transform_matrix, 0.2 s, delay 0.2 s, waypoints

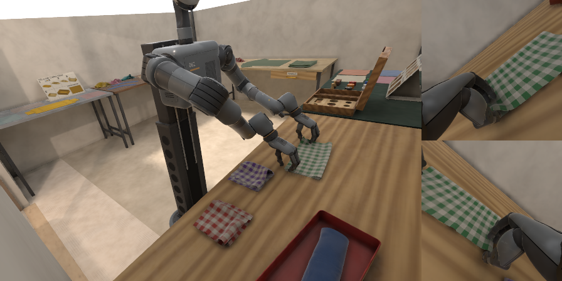R 501 44 825, 7 1 -100, 100 2 7, 29, tips 17 24 123, 26 69 125, 6 69 124, -15 69 121. L 507 298 824, 7 -1 -100, -100 -2 -7, 28, tips 17 -25 124, 26 -69 125, 6 -69 125, -15 -69 121. Base. Camera 749 -716 1379, -58 66 -47, 78 61 -11
right matrix: -0.017 0.998 0.068 0.501 1.000 0.017 0.013 0.044 0.012 0.068 -0.998 0.825; gripper: 0.029; thumb: 0.017 0.024 0.123; index: 0.026 0.069 0.125; middle: 0.006 0.069 0.124; ring: -0.015 0.069 0.121
left matrix: 0.017 -0.997 0.072 0.507 -1.000 -0.018 -0.014 0.298 0.015 -0.072 -0.997 0.824; gripper: 0.028; thumb: 0.017 -0.025 0.124; index: 0.026 -0.069 0.125; middle: 0.006 -0.069 0.125; ring: -0.015 -0.069 0.121
base: 0.000 0.000 0.000

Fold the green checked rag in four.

right matrix: -0.016 0.997 0.074 0.497 1.000 0.016 0.009 0.043 0.007 0.074 -0.997 0.825; index: 0.026 0.070 0.124; middle: 0.006 0.070 0.125; ring: -0.015 0.070 0.121
left matrix: 0.016 -0.997 0.078 0.499 -1.000 -0.017 -0.011 0.298 0.013 -0.078 -0.997 0.824; index: 0.025 -0.069 0.125; ring: -0.015 -0.070 0.121
